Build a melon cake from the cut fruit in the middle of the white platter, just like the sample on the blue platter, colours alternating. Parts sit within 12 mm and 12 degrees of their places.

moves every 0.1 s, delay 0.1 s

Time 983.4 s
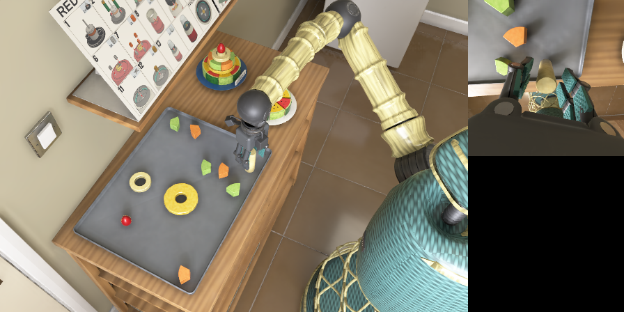C557 R514770427500600500575500566055e588722522

R500500499500500500470
hold
hold
hold
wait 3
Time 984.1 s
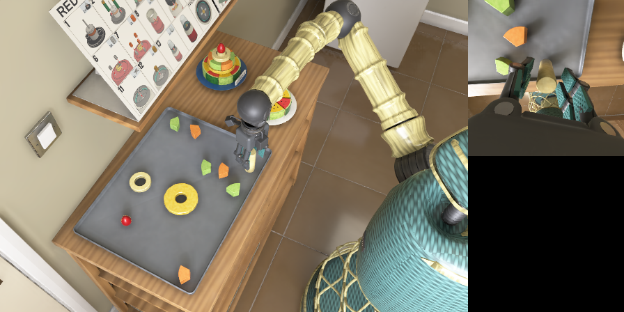C557 R514770427500600500575500566045e588722522

hold
hold
hold
R500497500500500500497
R500494500
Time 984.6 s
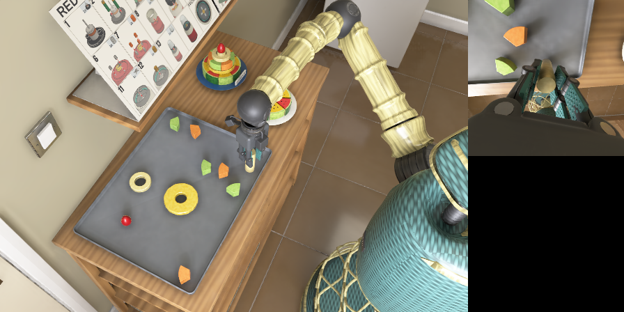C557 R514770427500600500575500566027e588722522

R500488502
R501481505500501500500
R504477513500503501500
R508478524500504501500e520502511
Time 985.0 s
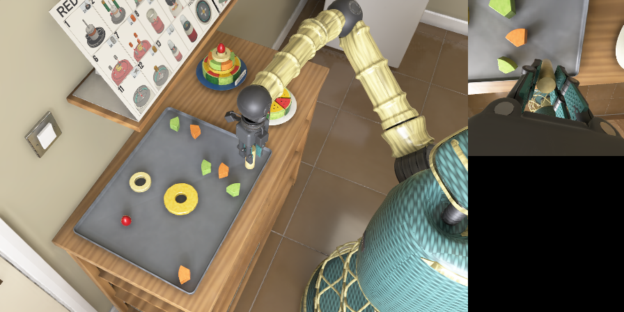C557 R514765429500600500575500566027e589720522

R510482535500504500500e525508516
R511488543500505499500e530511519
R513491547501507500500e534514520
R514494548501508500500
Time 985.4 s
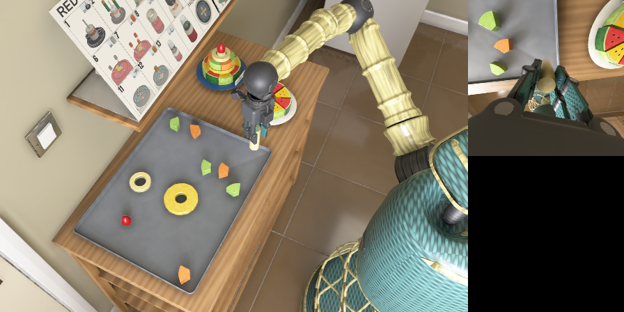C557 R518758443500600500579501561027e601722529

R514496549500508500500
R513496549500509500500
R514496549501510499500e531518515
R513496548501509499500e530519514
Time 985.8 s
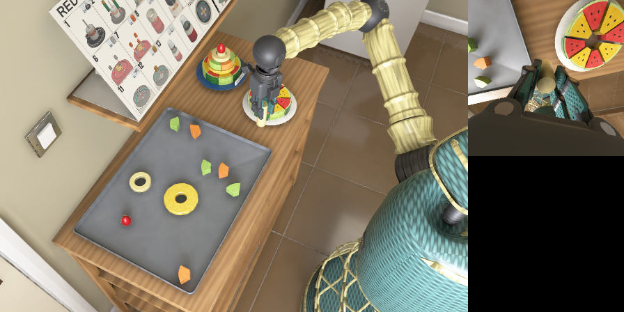C557 R525756464499600499586501550027e617730536

R512497545501507500500e529513510
R512497540501506500500e529507507
R509499533501506500500e523506505
R507503526501505500500
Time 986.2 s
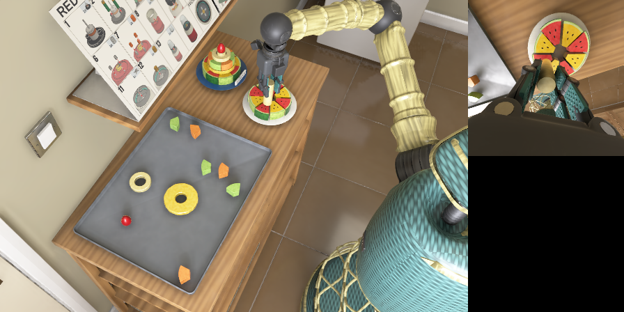C557 R531754484499600500592501540027e630736541

R504506517
R502506509500502499500
R500504503
hold
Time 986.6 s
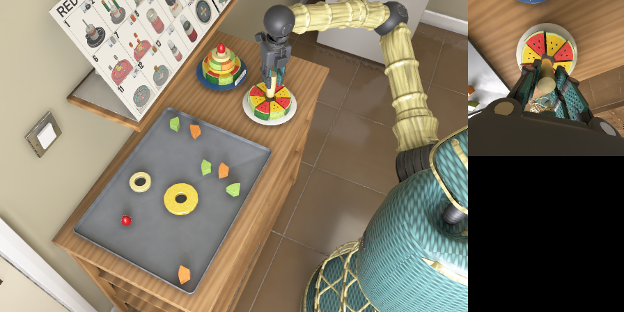C557 R533756492500600500594500535027e636739542

hold
hold
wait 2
R501501500
R501502500
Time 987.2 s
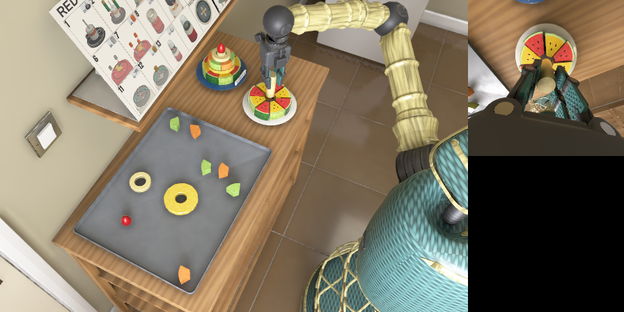C557 R533757493500600500594500535027e636739542

R500504500
R500505500
R500505500
R500504499
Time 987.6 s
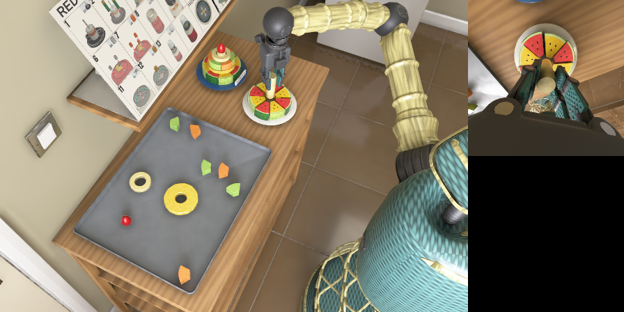C557 R533759493500600500594500535027e636740543

R500504499
R500505499
R501505500
R500505500
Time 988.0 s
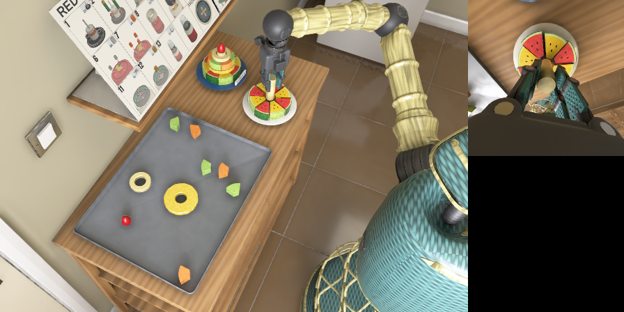C557 R533761493500600500594500535027e636741543

R500505499
R500505499
R500504499
R500504499
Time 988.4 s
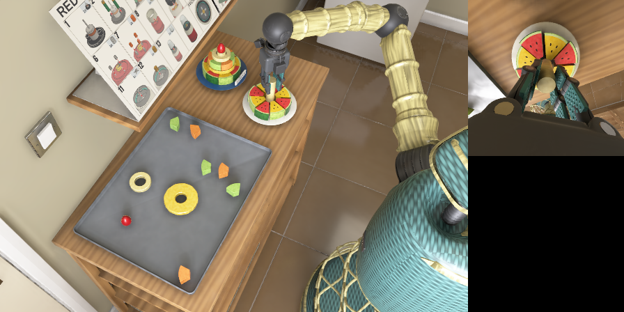C557 R533763493500600500594500535027e637742543

R500505499
R500505500
R500505500
R500504499
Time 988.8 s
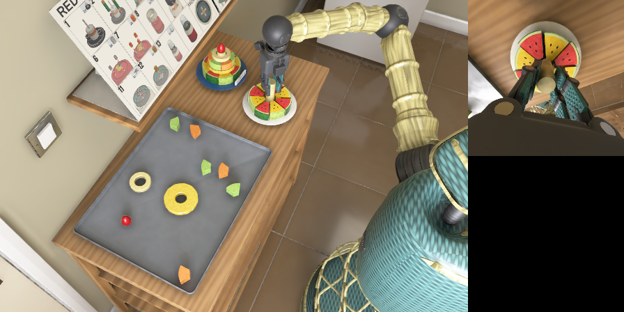C557 R533766493500600500594500535027e637743543

R500504499
R500505499
R500505499
R500505499
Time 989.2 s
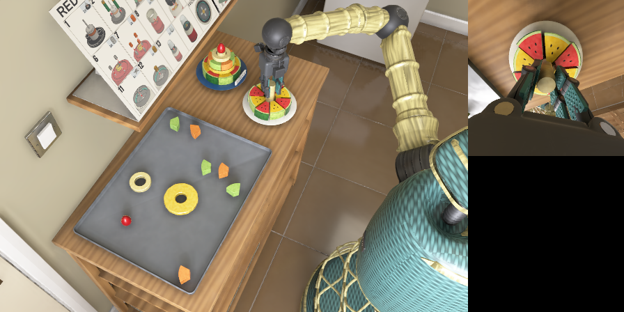C557 R533768493500600500594500535027e638744544

R500499499
R500499500500500500500
hold
hold
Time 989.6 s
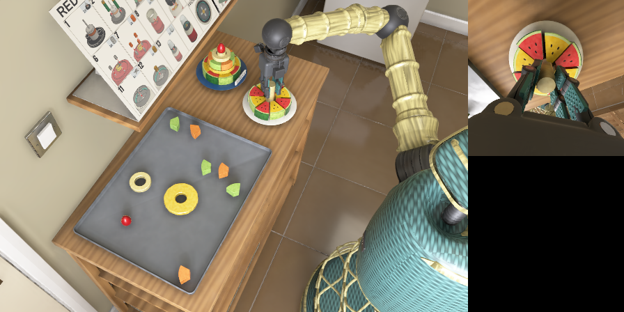C557 R533768493500600500594500535027e638744544

hold
hold
R500500499500500500540
R500500499500500500540
R500499499500500500540
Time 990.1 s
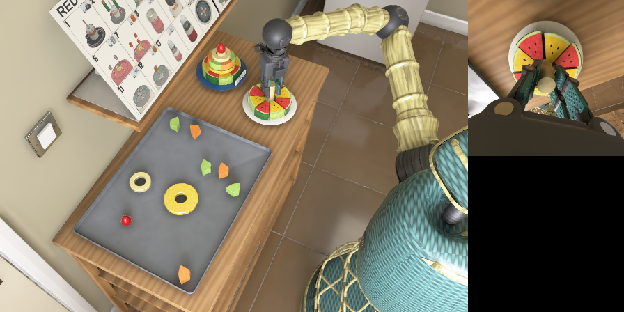C557 R533768493500600500594500535029e638744544

R500499499500500500540
R500499499500500500540
R500500500500500500531
hold
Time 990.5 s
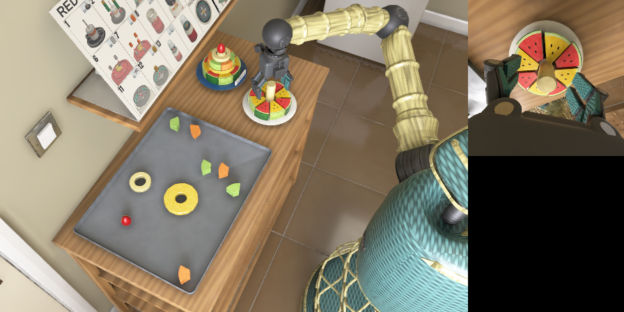C557 R533768493500600500594500535104e638744544

hold
R500498499
R500494499
R500487499
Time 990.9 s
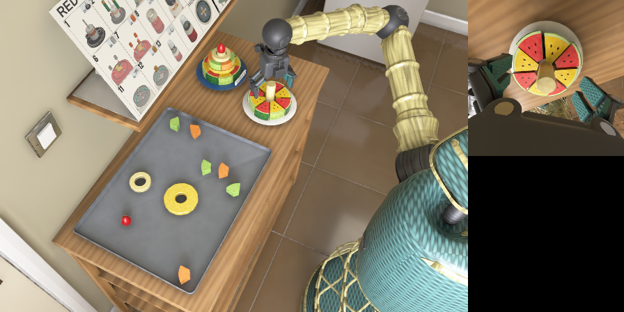C557 R533768493500600500594500535112e638744544

R500478499
R499472497
R497471494
R493475489
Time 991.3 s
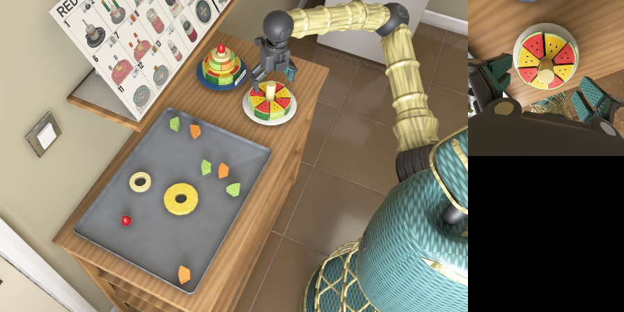C557 R533760493500600500594500535112e637740543

R486483481
R479492472e473481490
R473500464e466481488
R470506459e463481486
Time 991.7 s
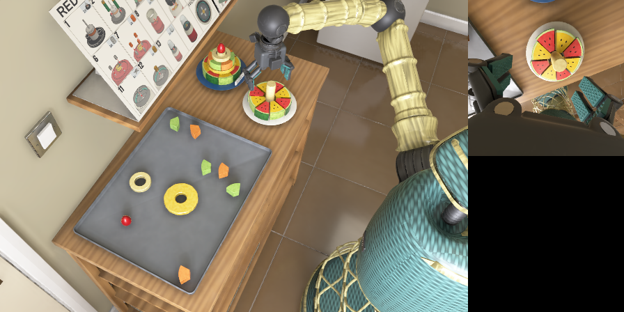C557 R527752485500600500594500535112e628732539

R470510457500499500500e462482484
R469512457e462483482
R468512457e461485481
R468512457e460486479
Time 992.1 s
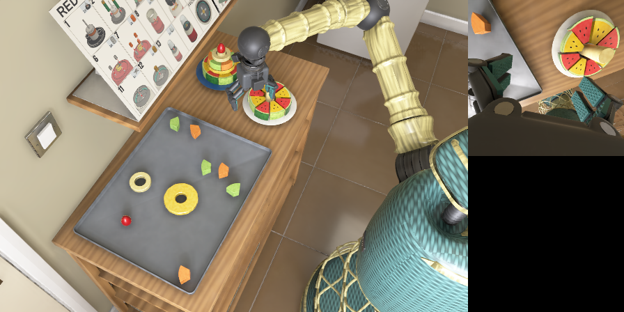C557 R514756467501600501594499535112e611724533

R468512457e461487478
R468512457e460489476
R468512457e460491474
R468512457500499501500e461492473
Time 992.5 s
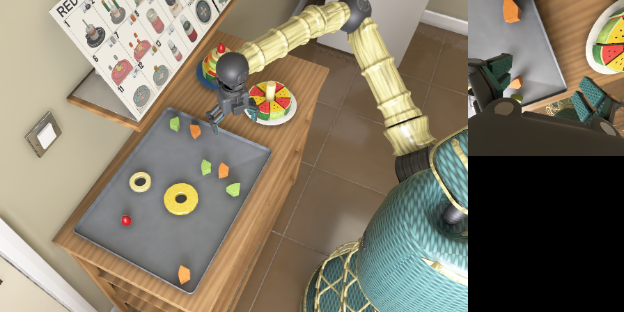C557 R499761449501600500593499536112e593718523

R468512457e460494471
R468512457e462495470
R468512457e462497468
R468512458e464498467
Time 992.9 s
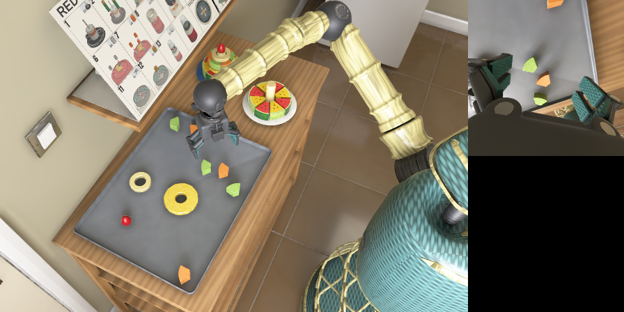C557 R485767431501600501593499536112e575714510

R468512457e465500466
R469512459e466502466
R472512462e470502468
R476512468e475503472
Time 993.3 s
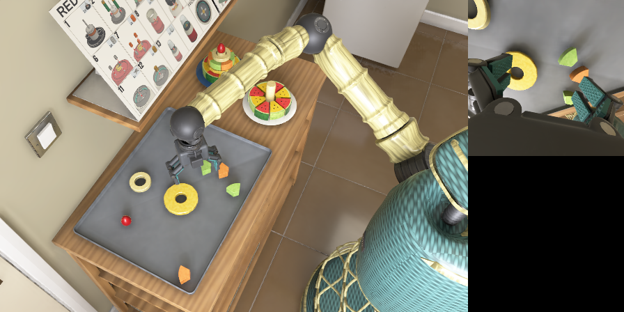C557 R471772413501600500593499536112e559714495

R481512475e481505478
R487512483
R493509491
R497506496500499501500
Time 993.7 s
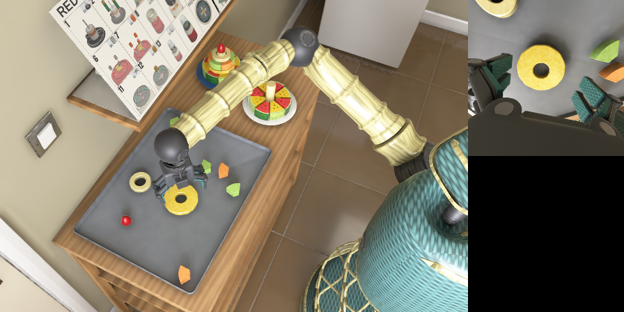C557 R462777402501600500593499536112e549716485

hold
hold
hold
hold
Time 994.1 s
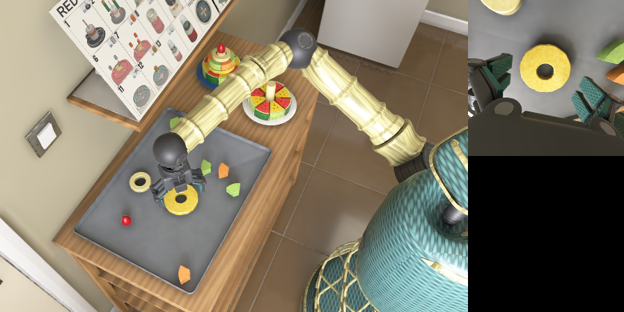C557 R462779401500600501593500537112e548716484

hold
hold
R500500500
hold
R500500501
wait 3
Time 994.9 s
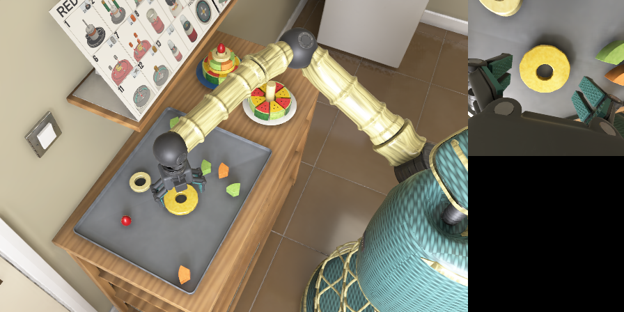C557 R462779401500600500593500537112e548716484

Re498505502
Re495515506
R500501500e493523508
Re492525507
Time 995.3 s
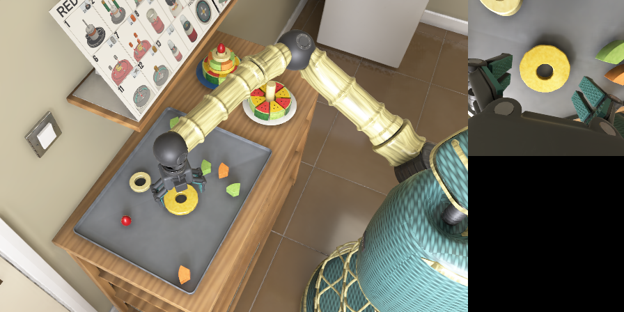C557 R462779401500600500593500537112e548719486

Re492526507
Re491526505
Re493522504
hold
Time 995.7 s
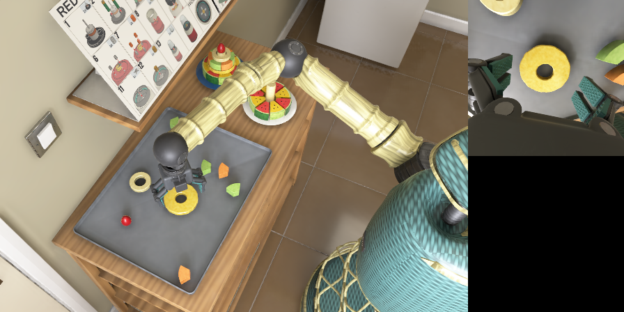C557 R462779401500600500593500537112e544730489

hold
hold
hold
R500503499
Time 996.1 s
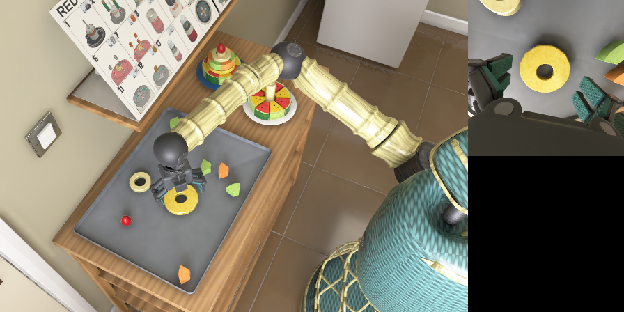C557 R462779401500600500593500537112e543733489

R500506498500501500500
R500510498
R500513499e498508502
R500514500e498510503
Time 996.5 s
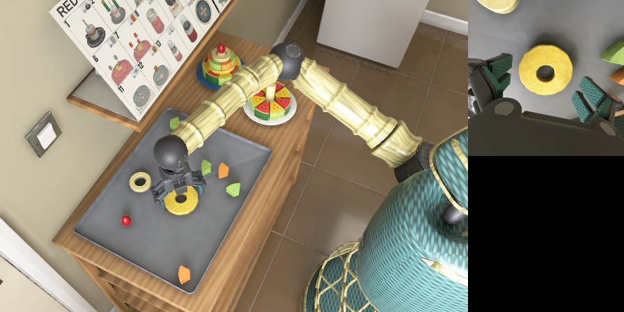C557 R462782400500600500593500536112e543734489

R500513500
R500510500
R500507499
R500504499
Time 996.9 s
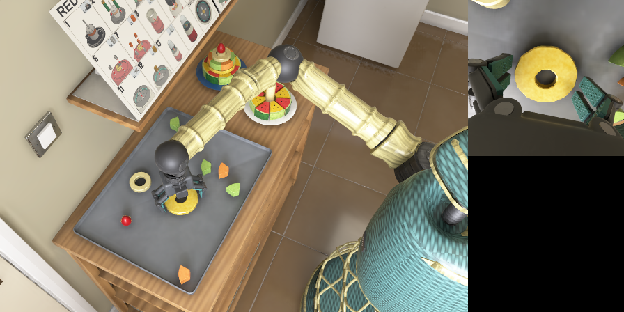C557 R462788400500600500593500536112e542737490

hold
R500500500
hold
R500500500500500500482
hold
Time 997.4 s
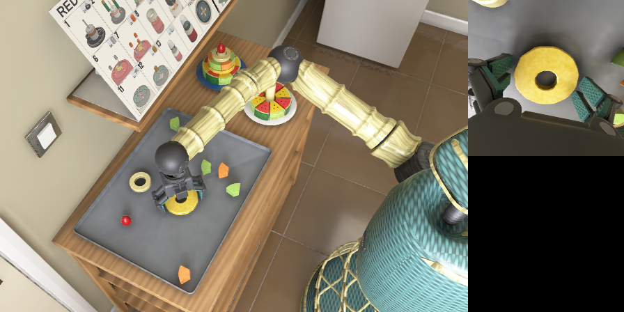C557 R461788400500600500593500536112e542737490

hold
hold
R500500500
R500496500
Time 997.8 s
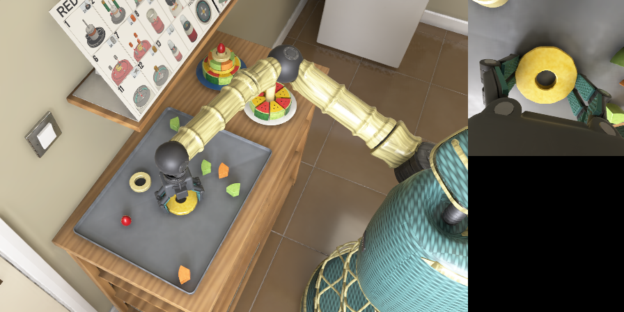C557 R462788400500600500593500536096e542737490

R500491501
R503482504499500501500e505495504
R507475509e508494508
R514473519
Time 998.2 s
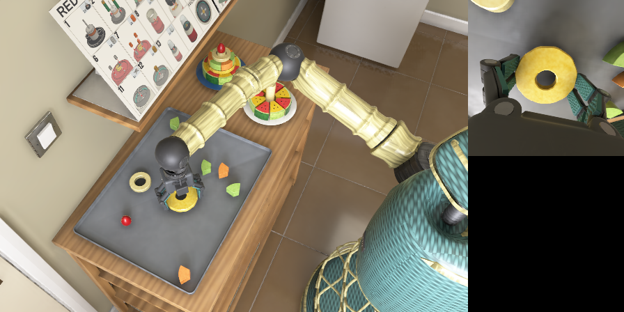C557 R462783402500600500593500536096e543736490

R521475528
R527479536e528493531
R530484540e531499535
R531488542e533501535
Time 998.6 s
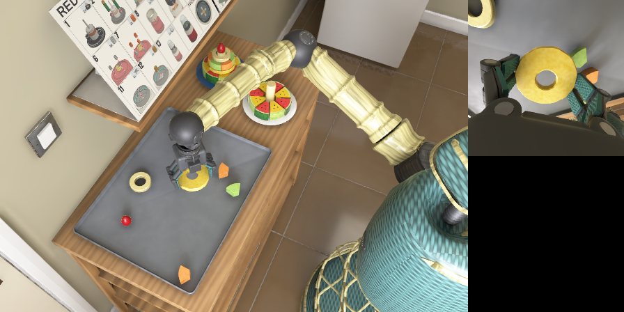C557 R472773415499600499593501536096e553732500

R532488542e536500534
R532488542e537502533
R532489542e537504531
R532490543e539502529
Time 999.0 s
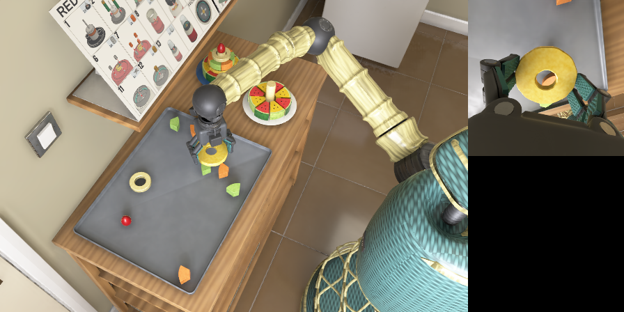C557 R486768433499600499593502536096e569732515

R532489543e545492526
R532488542500501499500e546492524
R532488541e543501523
R531489542e542505522
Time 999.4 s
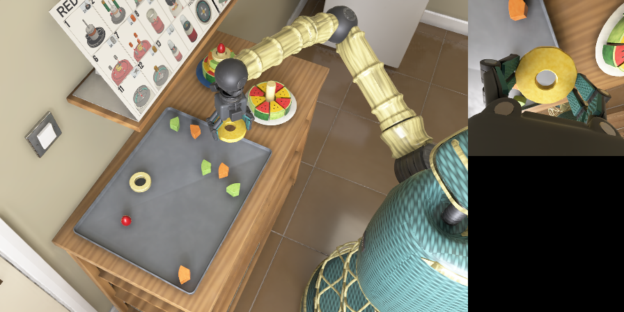C557 R501763451499600499593502536096e588731527

R532489543e546499519
R533488542e546500517
R533488542e544506516
R531490542e545505514
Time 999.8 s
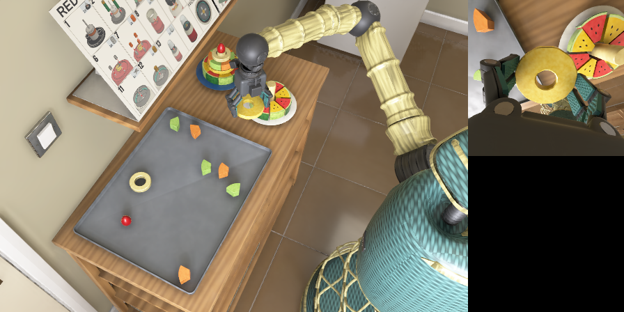C557 R513759467499600499593501536096e609733535

R531491542e543506512
R529493537e537512511
R525498534e530515509
R518505526e522515507
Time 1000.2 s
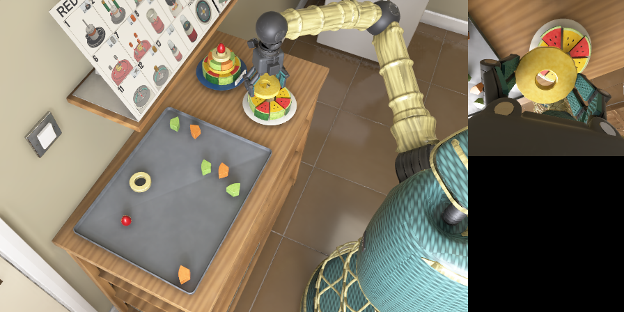C557 R528756486499600499593502536096e627737541

R513509518e516515506
R507509510
R503508504
hold
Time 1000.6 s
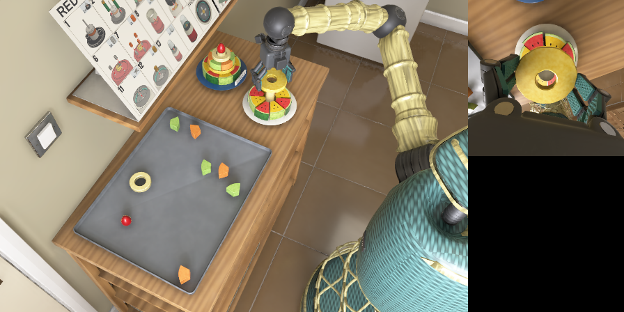C557 R533759493499600499593501536096e635743543

R500501499
hold
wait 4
R499499499500501500500
hold
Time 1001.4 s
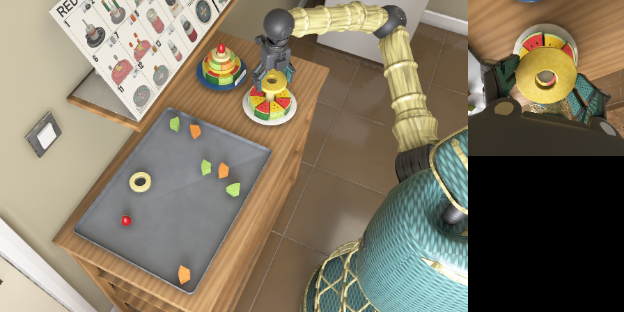C557 R534760493499600500593501536096e636744543

R500499499
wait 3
R500500498
R501501497
R501502497
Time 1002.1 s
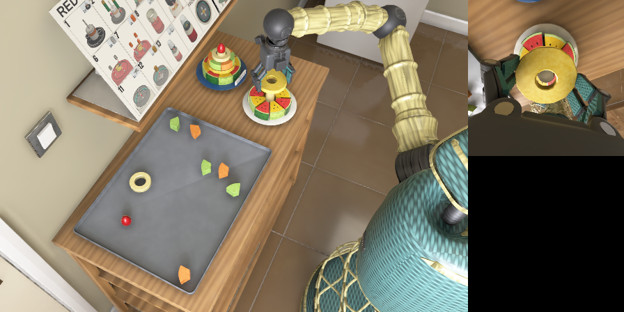C557 R533760493499600500594501535096e636743543

R501502498500500499500
R501503498
R500504499
R500504499501500500500
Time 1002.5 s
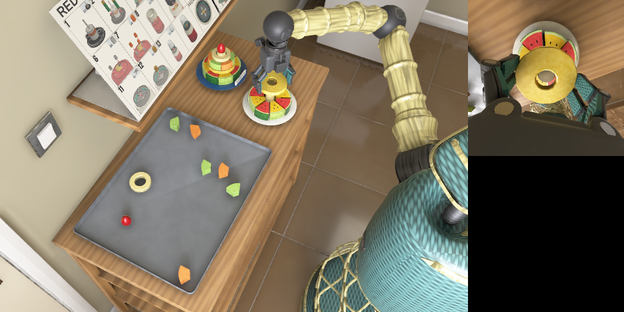C557 R534762492500600500594500535096e636744543

R500504499
R500504499
R500505499
R500505499
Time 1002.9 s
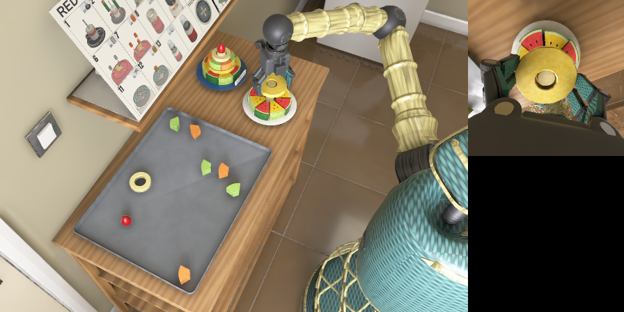C557 R534764492500600500594500535096e636744544

R500505499
R501504500
R501505500
R500505499
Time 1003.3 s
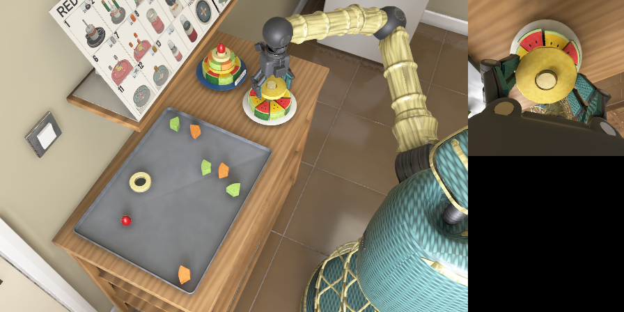C557 R534766492500600500594500535096e636745544

R500505499
R500504499
R500505500
R500505500
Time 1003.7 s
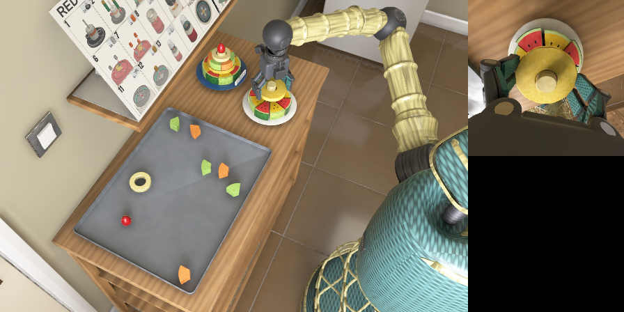C557 R534769492500600500594499535096e637746544

R500505499
R500504499
R500504499
R500505499
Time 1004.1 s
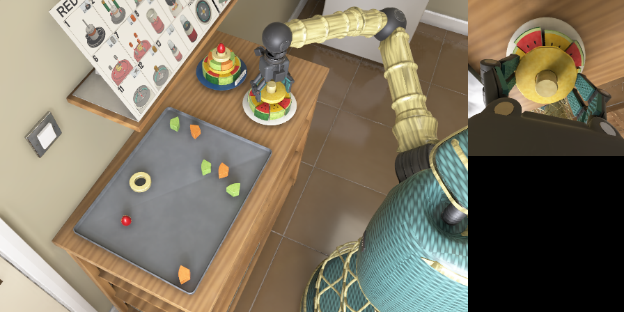C557 R534771492500600500594500535096e637747544

R500505499
R500504499
R500504499
R500505499
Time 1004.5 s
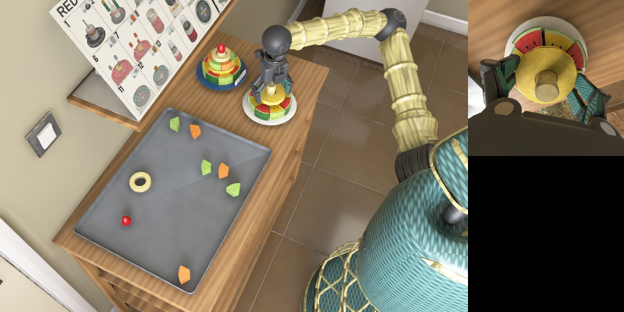C557 R534773492500600500594499535096e638748544

R500505500
R500504500
R500504499
R500505499
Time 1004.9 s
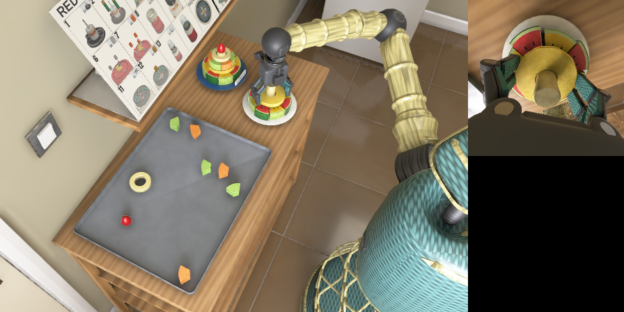C557 R534776492500600500594500535096e638748545

R500505499
R500505499
R500499499
hold
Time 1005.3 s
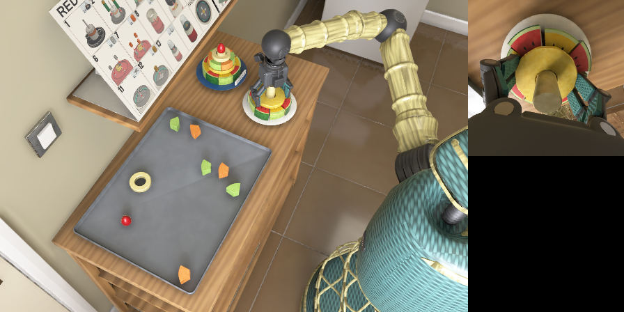C557 R534777492500600500594500535096e638749545

hold
hold
hold
hold
R500500500500500500516
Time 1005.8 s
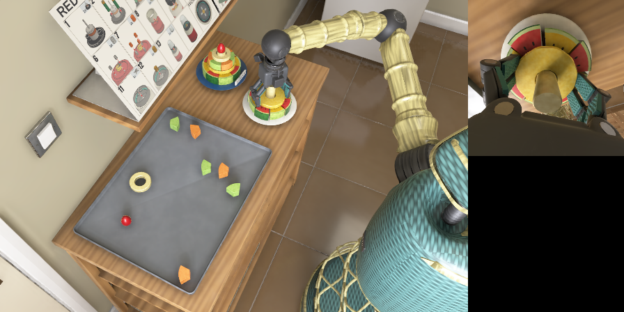C557 R534777492500600500594500535096e638749545

hold
hold
R500499499
R500498499
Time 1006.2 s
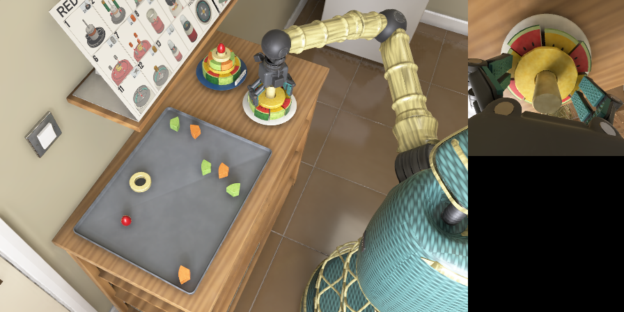C557 R534777492500600500594500535112e638749545

R500495499
R500491499
R500486497500502500500
R498484495500505500500
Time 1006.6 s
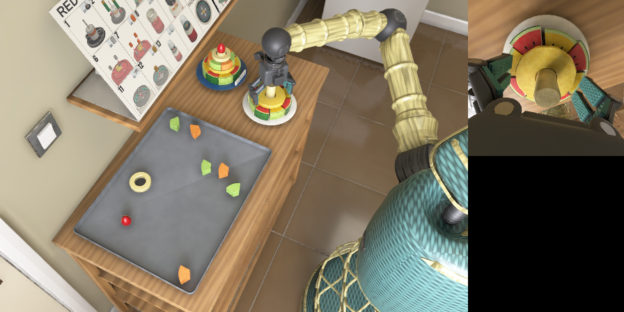C557 R534775492500600500594500534112e638748545

R495486491500510500500
R492490486500514501500
R489494481500517501500
R486497476500519500500
